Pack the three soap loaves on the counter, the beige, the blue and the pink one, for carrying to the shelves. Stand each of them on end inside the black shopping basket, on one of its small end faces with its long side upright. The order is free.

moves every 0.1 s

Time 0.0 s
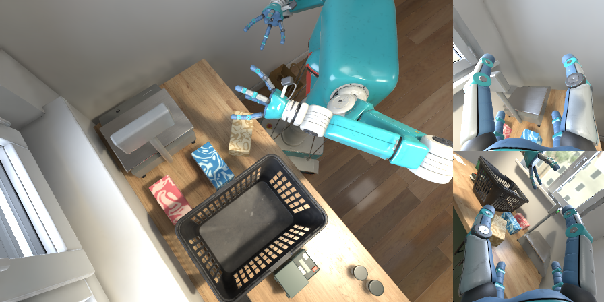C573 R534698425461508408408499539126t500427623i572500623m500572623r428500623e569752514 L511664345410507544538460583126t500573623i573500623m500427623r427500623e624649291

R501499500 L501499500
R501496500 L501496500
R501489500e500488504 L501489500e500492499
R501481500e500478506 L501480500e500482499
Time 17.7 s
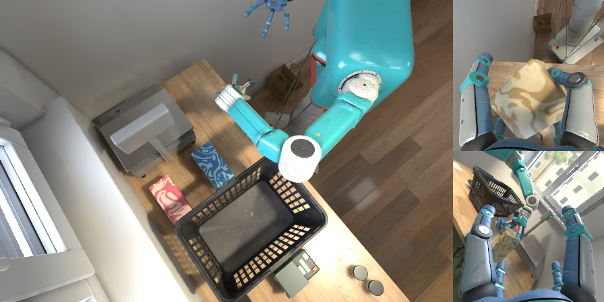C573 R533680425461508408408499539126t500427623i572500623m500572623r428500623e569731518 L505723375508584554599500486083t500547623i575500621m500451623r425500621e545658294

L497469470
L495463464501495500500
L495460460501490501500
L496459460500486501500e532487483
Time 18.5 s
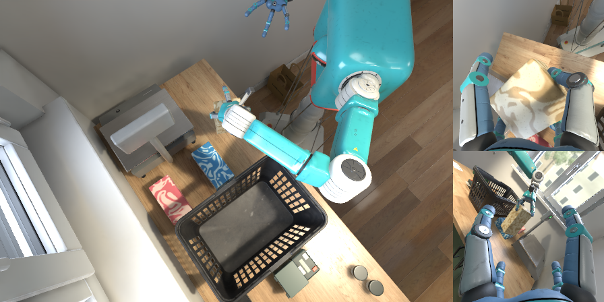C573 R533680425461508408408499539126t500427623i572500623m500572623r428500623e569731518 L500697347488583554598501520083t500547623i575500621m500451623r425500621e568652280

L498471471501481501500
L498471473501481501500
L499473474501482501500
L498473475500481501500
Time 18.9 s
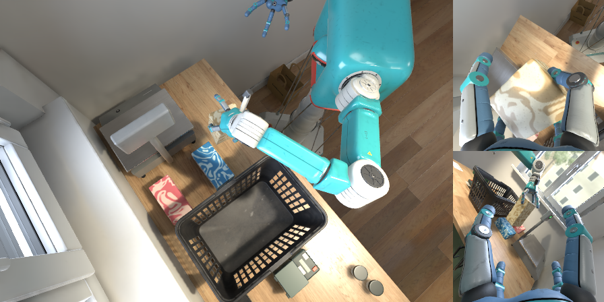C573 R533680425461508408408499539126t500427623i572500623m500572623r428500623e569731518 L498686333471582549587501549083t500547623i575500621m500451623r425500621e577652277

L498474475500481501500
L499475476500481501500
L500476476500481501500
L500477476500482501500
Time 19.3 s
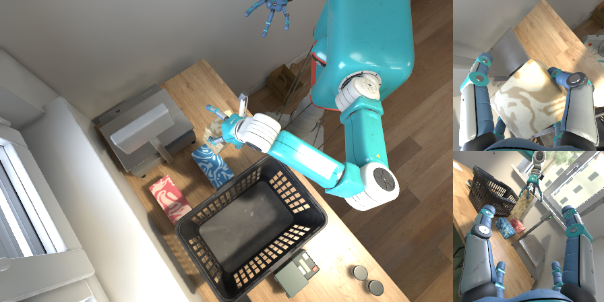C573 R533680425461508408408499539126t500427623i572500623m500572623r428500623e569731518 L496678322458582539569502572083t500547623i575500621m500451623r425500621e583652275

L499477476500482501500
L499477476500481501500
L500477475500481501500
L500480475500482501500
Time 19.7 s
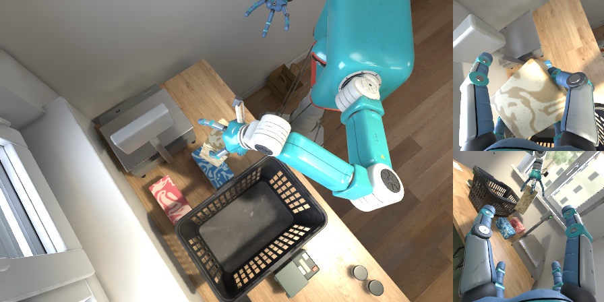C573 R533680425461508408408499539126t500427623i572500623m500572623r428500623e569731518 L495670311449582526547502588083t500547623i575500621m500451623r425500621e586652275

L500481474500482502500
L501483473500481502500
L501484472500481501500
L502487472500481501500
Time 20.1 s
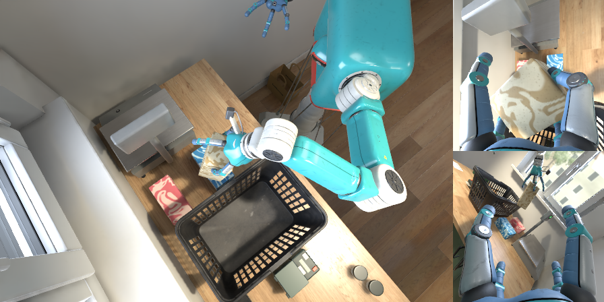C573 R533680425461508408408499539126t500427623i572500623m500572623r428500623e569731518 L494665299443581511521502598083t500547623i575500621m500451623r425500621e587652275

L502489471500481501500
L502491469500481502500
L503493468500482501500
L503494467500482501500
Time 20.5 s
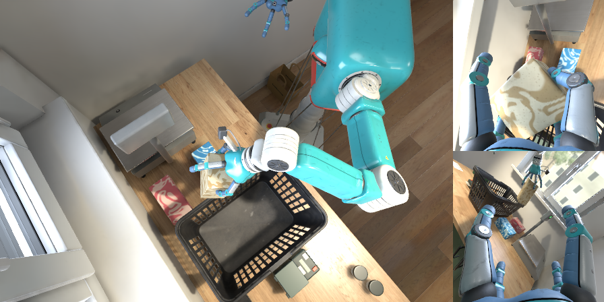C573 R533680425461508408408499539126t500427623i572500623m500572623r428500623e569731518 L494664285441581495493501600083t500547623i575500621m500451623r425500621e589652274

L503495466500481501500
L503497465500481501500
L503497463499481502500
L503497461499482502500
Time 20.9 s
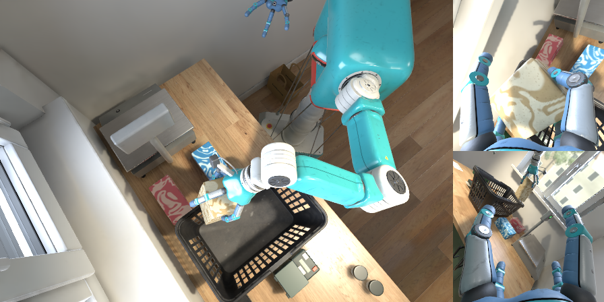C573 R533680425461508408408499539126t500427623i572500623m500572623r428500623e569731518 L494664268444580478465501594083t500547623i575500621m500451623r425500621e589653274

L503498459500482501500
L503498459500484501500
L503499462499486501500
L503498470499490501500
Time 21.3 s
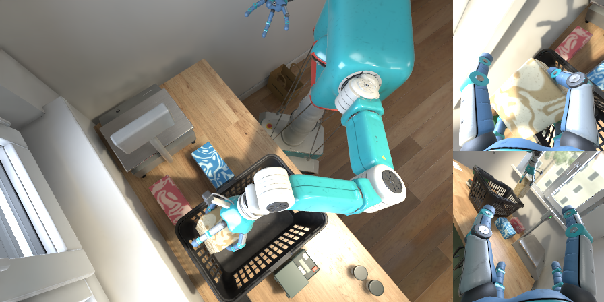C573 R533680425461508408408499539126t500427623i572500623m500572623r428500623e569731518 L494666250450580467445500583083t500547623i575500621m500451623r425500621e587653274

L503496480500493501500
L503495491
hold
hold
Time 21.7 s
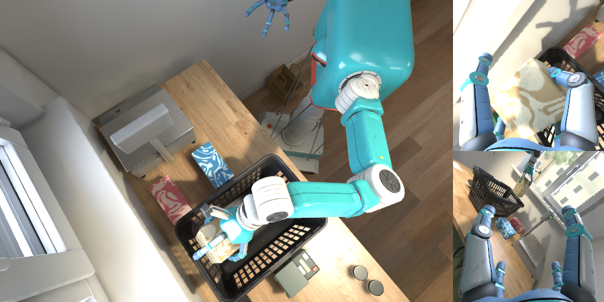C573 R533680425461508408408499539126t500427623i572500623m500572623r428500623e569731518 L494666246451580465441499581083t500547623i575500621m500451623r425500621e586653274

L503494502
hold
hold
L502494502499500501500
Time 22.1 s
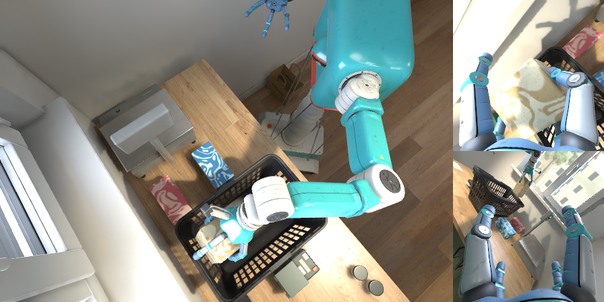C573 R533680425461508408408499539126t500427623i572500623m500572623r428500623e569731518 L494666246451580465441499581083t500547623i575500621m500451623r425500621e586653274

hold
L503494502
hold
hold
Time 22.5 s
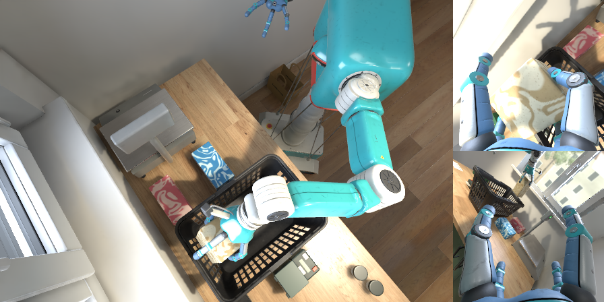C573 R533680425461508408408499539126t500427623i572500623m500572623r428500623e569731518 L494666246450579464441500581083t500547623i575500621m500451623r425500621e586653274

L505503504
L508514506
L511528507
L512537506500499500500
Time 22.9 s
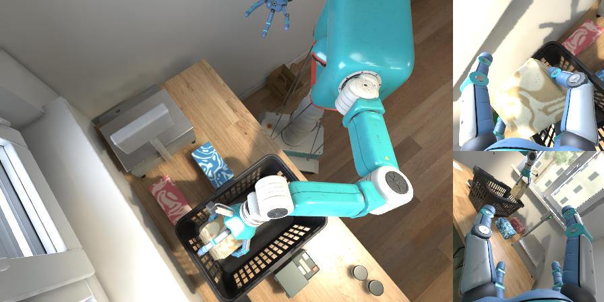C573 R533680425461508408408499539126t500427623i572500623m500572623r428500623e569731518 L497677248451579464441500581083t500547623i575500621m500451623r425500621e591654273

L509545505
L505549503
L503552502
L502551501
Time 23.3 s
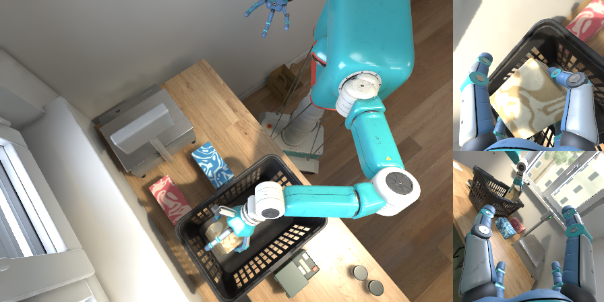C573 R533680425461508408408499539126t500427623i572500623m500572623r428500623e569731518 L498700248451580464440500580083t500547623i575500621m500451623r425500621e596654273

L502549501
L503548502
L503541502
L502532501
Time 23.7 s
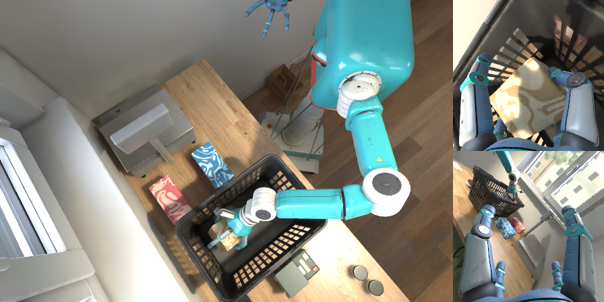C573 R533680425461508408408499539126t500427623i572500623m500572623r428500623e569731518 L498722248451579464441500580083t500547623i575500621m500451623r425500621e593655273

L502523501
L503516501
L501509501
L499505499
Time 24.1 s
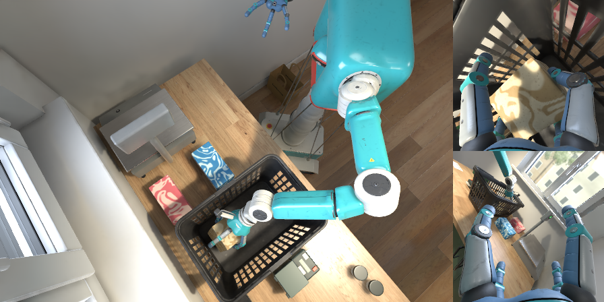C573 R533680425461508408408499539126t500427623i572500623m500572623r428500623e569731518 L498730248451579464441500580083t500547623i575500621m500451623r425500621e590657273

L496501496
L494500495
L492500494
L490500494
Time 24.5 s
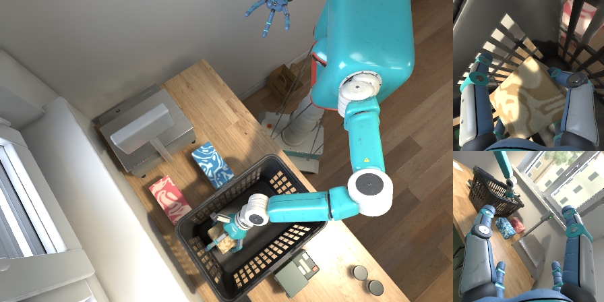C573 R534680425461508408408499539126t500427623i572500623m500572623r428500623e569731518 L494731245451579464441500580083t500547623i575500621m500451623r425500621e586658273

L491500495
L492499496
L496498498
hold
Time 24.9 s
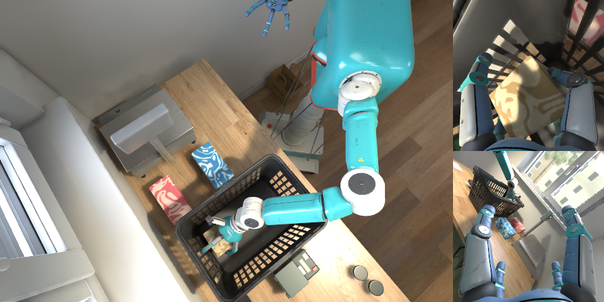C573 R534680425461508408408499539126t500427623i572500623m500572623r428500623e569731518 L491732243451579464441500581083t500547623i575500621m500451623r425500621e583659273

hold
hold
L501497501t500479496m500538491
Lt500516499m500490500
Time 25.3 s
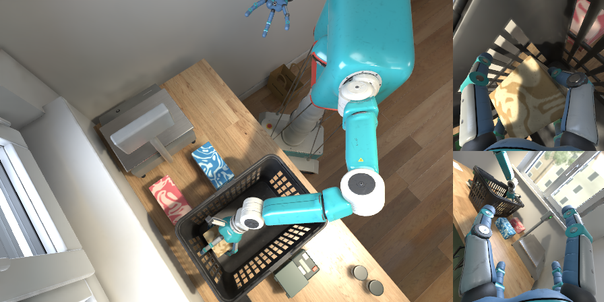C573 R534680425461508408408499539126t500427623i572500623m500572623r428500623e569731518 L491732243451579464441500580084t500548623i575500621m500451623r425500621e583659273

Lt500521497m500482497
Lt500524495m500480497
L501502500t500511498m500484497
Lt500498502m500498501
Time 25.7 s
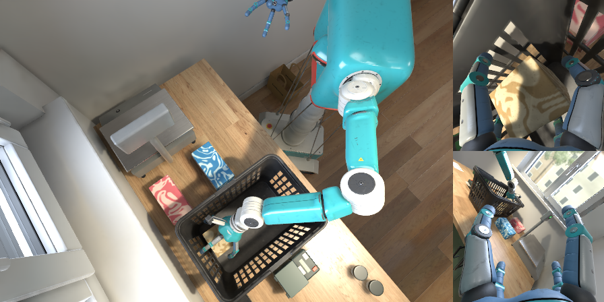C573 R534680425461508408408499539126t500427623i572500623m500572623r428500623e569731518 L491732243451579464441500581125t500570620i575500621m500432621r425500621e582659273

Lt500492503m500505502
Lt500493502m500507502
Lt500496501
hold
hold
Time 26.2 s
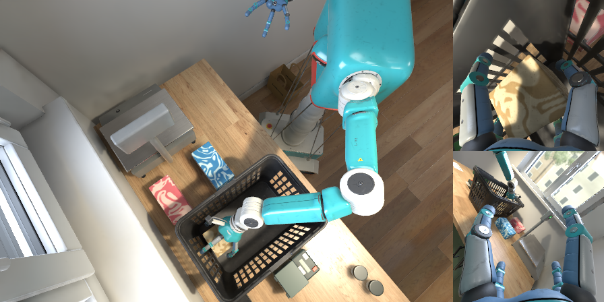C573 R534680425461508408408499539126t500427623i572500623m500572623r428500623e569731518 L491732243451579464441500580110t500562623i575500621m500438623r425500621e582660273

Lm500501500
hold
L500500499
L500500498
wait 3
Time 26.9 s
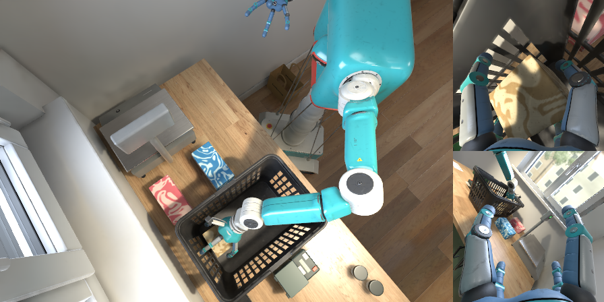C573 R534680425461508408408499539126t500427623i572500623m500572623r428500623e569731518 L491732243451579464441500580110t500562623i575500621m500439623r425500621e582660273

L502488501
L503477502
L503468504
L502463507
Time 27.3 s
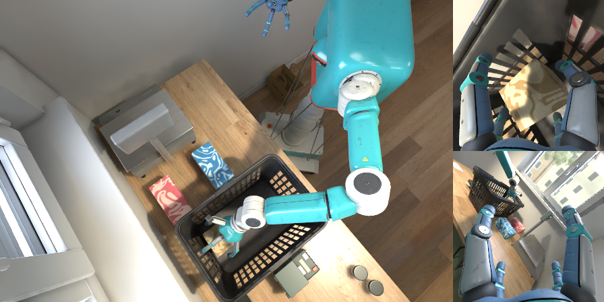C573 R534680425461508408408499539126t500427623i572500623m500572623r428500623e569731518 L492724244451579464441500581109t500562623i575500621m500439623r425500621e585658273

L500457513
L496452518
L492451523
L488454528499501499500
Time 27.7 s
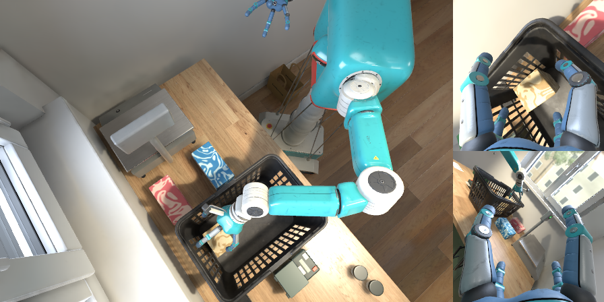C573 R534680425461508408408499539126t500427623i572500623m500572623r428500623e569731518 L491708250451579464441500580109t500561623i575500621m500439623r425500621e588655273

L482462533499503499500
L476470537499503499500
L471479541499503499500
L468487542499503499500
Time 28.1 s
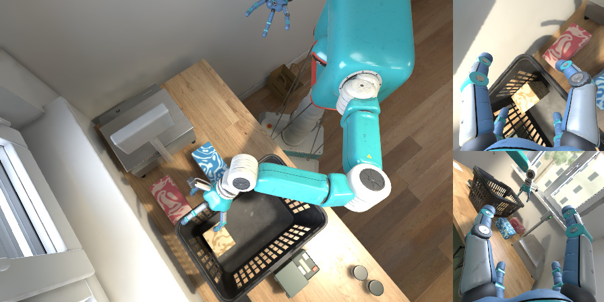C573 R534680425461508408408499539126t500427623i572500623m500572623r428500623e569731518 L482693264451579465444502583109t500561623i575500621m500439623r425500621e578655275

L467495543499503500500e462500513
L466502542499504500500e462500516
L467509540498504499500
L469517538498504499500
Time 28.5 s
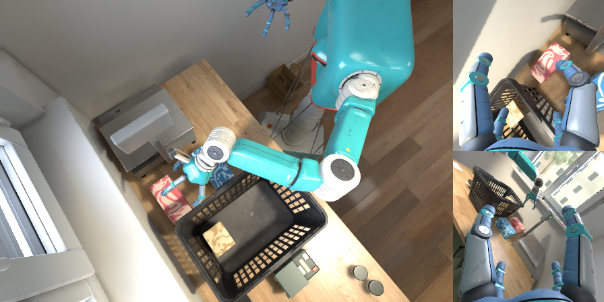C573 R534680425461508408408499539126t500427623i572500623m500572623r428500623e569731518 L466693285450579466449504586109t500561623i575500621m500439623r425500621e562656282

L476525530499503499500
L485533519499503500500
L496541504499503500500
L504547492499503500500
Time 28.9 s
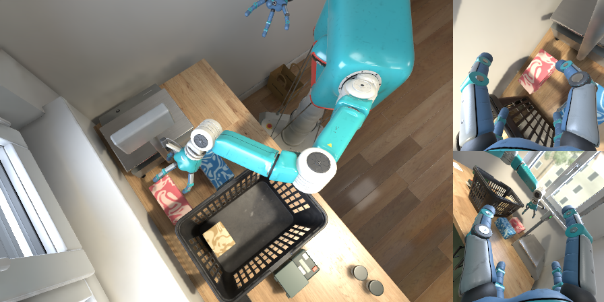C573 R534680425461508408408499539126t500427623i572500623m500572623r428500623e569731518 L458705294449579466452506588109t500562623i575500621m500439623r425500621e553661286

L508548485500503499500
L507546483500503499500
L503538486
L500527491
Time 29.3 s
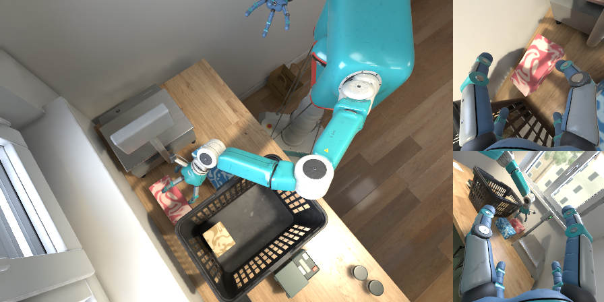C573 R534680425461508408408499539126t500427623i572500623m500572623r428500623e569731518 L460727287449580468456508589109t500561623i575500621m500439623r425500621e555667284

L499513496
L500503499
hold
hold
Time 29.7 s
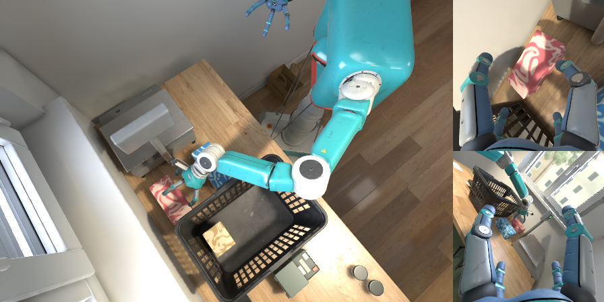C573 R534680425461508408408499539126t500427623i572500623m500572623r428500623e569731518 L460731286449580468456508589109t500561623i575500621m500439623r425500621e554669284

L501509500t500501500i518500490m500498500r482500490
L500520499
L500527499i515500490m500499500r485500490e494509503
L502527499i508500494r492500494e495507503
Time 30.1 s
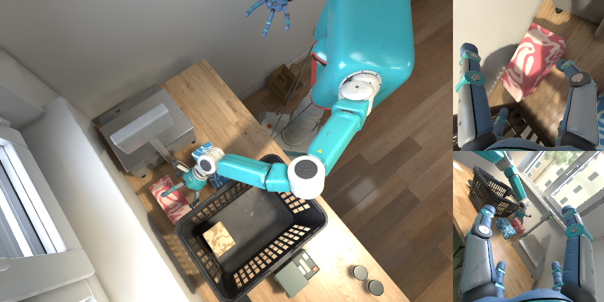C573 R534680425461508408408499539126t500427623i572500623m500572623r428500623e569731518 L460740286449580468456508589112t500562623i592500612m500437623r408500612e552671285

L509519503i505500496r495500496e501504499
L517510507
L525502508
L530500510r500500499
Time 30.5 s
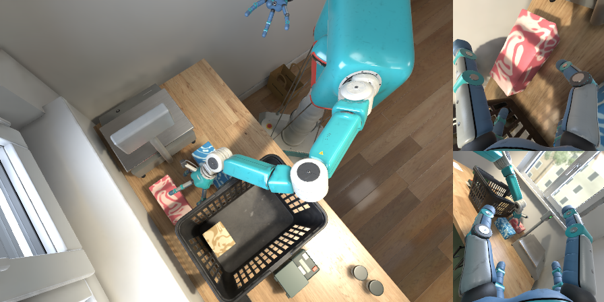C573 R533680425461508408408499539126t500427623i572500623m500572623r428500623e569731518 L467744288448579468456508589112t500562623i596500609m500437623r409500613e555672283

L533499513500499499500r494500494
L534499516r491500492
L532499518501499499500r488500489
L531499520r490500491
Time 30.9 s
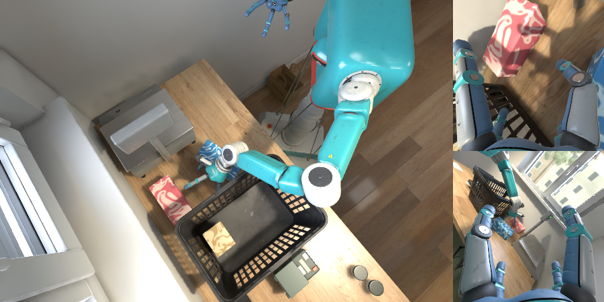C573 R534680425461508408408499539126t500427623i572500623m500572623r428500623e569731518 L480745295449579467455508589112t500562623i596500609m500437623r408500612e561669279

L529498523501499498500r490500490
L527498524501498498500r492500492
L524499527r492500492
L522499529501498499500r492500491
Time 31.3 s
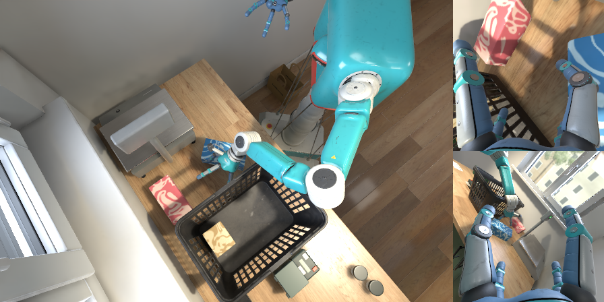C573 R534680425461508408408499539126t500427623i572500623m500572623r428500623e569731518 L489745303450580466454508588112t500562623i596500609m500437623r407500612e563668278

L520499531
L517499532502499499500r491500491
L514499533502498499500r492500491e483503510
L512498535501498499500r493500492
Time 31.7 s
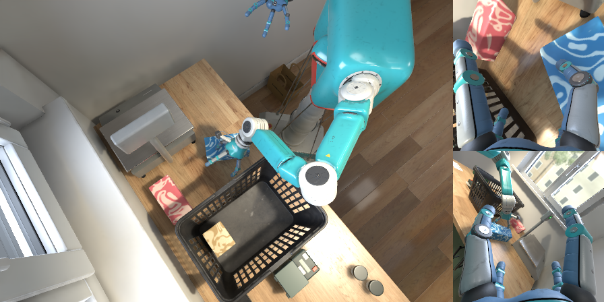C573 R534680425461508408408499539126t500427623i572500623m500572623r428500623e569731518 L497745317452581467452508588112t500562623i596500609m500437623r404500609e559670280

L508498536r496500495
L505498535501498499500r496500495
L502498533r496500495
L500498531r496500494
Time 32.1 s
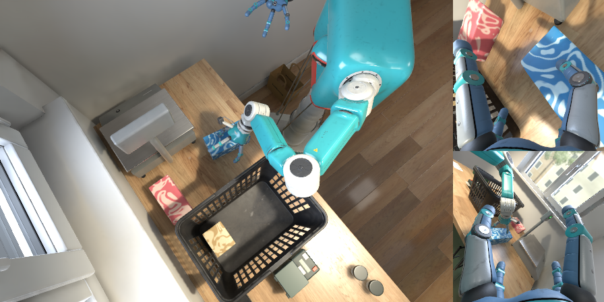C573 R534680425461508408408499539126t500427623i572500623m500572623r428500623e569731518 L499745331453582466451508587112t500562623i596500609m500437623r404500609e550673286

L500496525r496500494
L500492516501498500500r496500494
L502482505r496500494
L504472498r496500493
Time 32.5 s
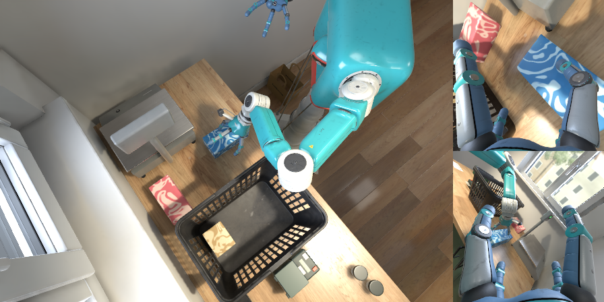C573 R534680425461508408408499539126t500427623i572500623m500572623r428500623e569731518 L500740336453582466450507587112t500562623i596500609m500437623r403500608e546673290

L504469500r494500492
L502472509r499500499
L502478525r501500501
L505486540501499499500r502500502e473499526
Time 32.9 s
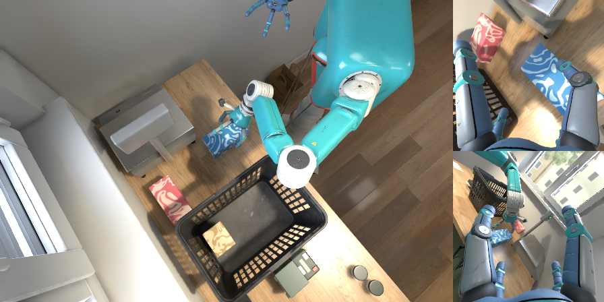C573 R534680425461508408408499539126t500427623i572500623m500572623r428500623e569731518 L501731340453582467450507586112t500562623i596500609m500437623r403500608e545669291

L512500545503497499500e469505534
L520514542505495499500r499500499
L529524533507494496500r499500499
L534527523508494494500
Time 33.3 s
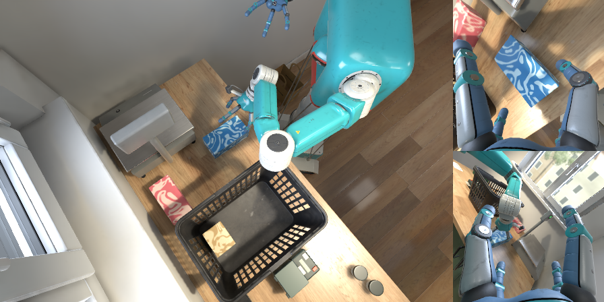C573 R534680425461508408408499539126t500427623i572500623m500572623r428500623e569731518 L511737359460587470444502583112t500562623i596500609m500437623r405500609e534674304

L531522514507495495500
L524515508505497497500
L514507503
hold
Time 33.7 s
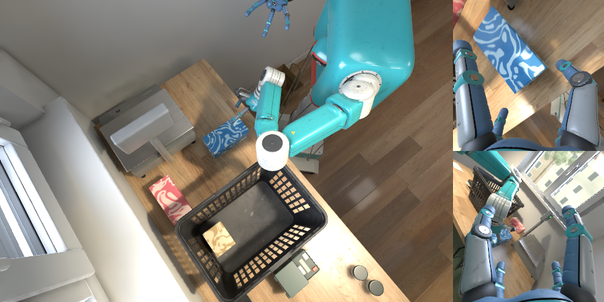C573 R534680425461508408408499539126t500427623i572500623m500572623r428500623e569731518 L519743362464590474441500581112t500562623i596500609m500437623r405500610e532680306

hold
hold
L497505496t500495500m500506500r499500499
L492511491
L489518488
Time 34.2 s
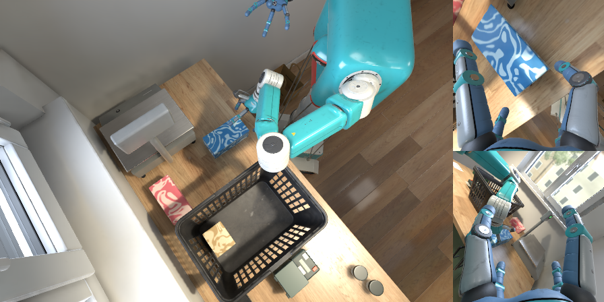C573 R534680425461508408408499539126t500427623i572500623m500572623r428500623e569731518 L517746361464590474441500581104t500559623i596500609m500441623r405500610e533681304

L488522489500501500500t500498500m500506500
L489524490t500498500m500506500
L491522492t500498500m500506500
L493519494t500497500m500506500
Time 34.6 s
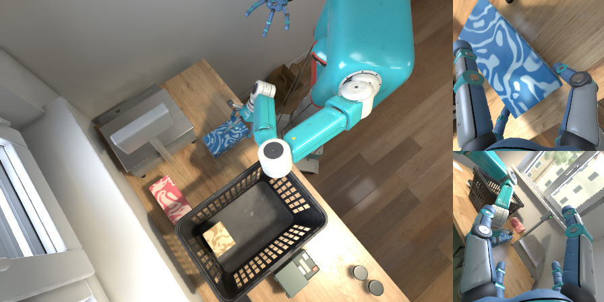C573 R534680425461508408408499539126t500427623i572500623m500572623r428500623e569731518 L512756356464590474441500581095t500556623i596500609m500448623r405500610e535686302

L495514496t500496500m500506500
L497507498t500496500m500505500
Lt500501500m500505500
Lt500500501m500502500
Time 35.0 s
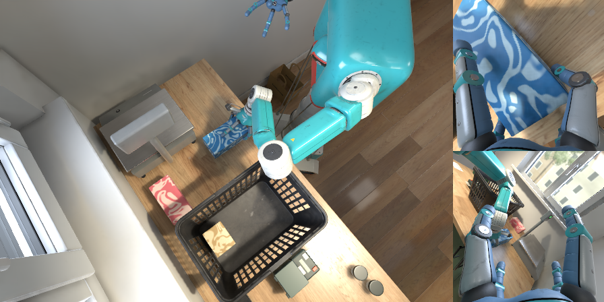C573 R534680425461508408408499539126t500427623i572500623m500572623r428500623e569731518 L511760355464590474442500581088t500554623i596500609m500452623r405500610e536688301

Lt500485500i499500501m500522497r500500499
Lt500469495i496500503m500541487r502500502
Lt500459489i494500505m500552476r505500504
Li495500504r505500504
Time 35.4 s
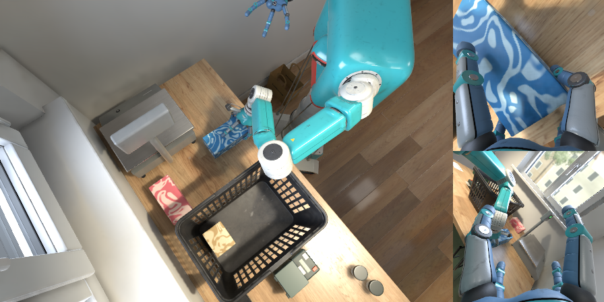C573 R534680425461508408408499539126t500427623i572500623m500572623r428500623e569731518 L511760355464590474442500581084t500552623i594500611m500455623r408500612e536688301

Lt500459488i495500504m500553474r505500504
Li495500504r505500503
Li494500504
hold
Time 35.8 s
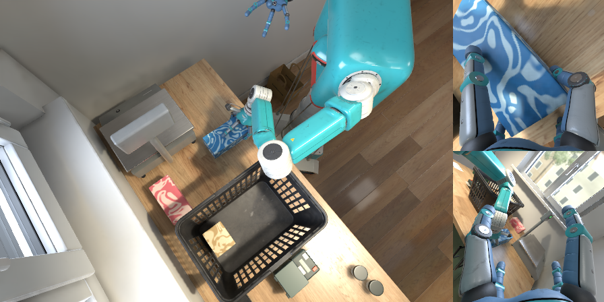C573 R534680425461508408408499539126t500427623i572500623m500572623r428500623e569731518 L510760355464590474441500581083t500551623i587500616m500454623r415500617e536688302

Li497500502r505500503
Li496500502r506500503
hold
L502496499r504500502
